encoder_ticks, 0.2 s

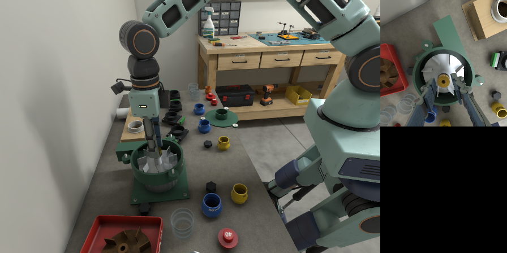R joints 15 47 47 91 -38 59 -146, 547 153 143, -1 1 -100, 15 -99 -1, 37. Torso joints 376. Base. Camera 356 551 505, 18 -80 -57, -98 -21 -2
2218,2582,2580,3085,1618,2721,389,37,376,0,0,2048

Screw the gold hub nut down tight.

2240,2597,2616,3089,1586,2730,233,37,376,0,0,2048
